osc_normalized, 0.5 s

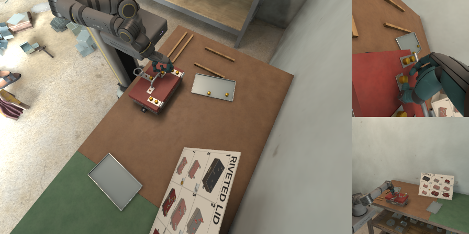R 397 -193 88, 13 -23 -97, 90 43 2, 12, tips 15 21 90, 15 55 92, 5 37 57. Base. Camera 677 -536 702, -19 29 -94, 86 52 -1

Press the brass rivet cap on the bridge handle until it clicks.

[0.028, 0.015, -0.100, 0.001, 0.000, -0.015, 0.73, -0.007, 0.011, -0.001, -0.006, 0.000, 0.000, 0.000, -0.001, 0.026, 0.000, 0.000, 0.000]
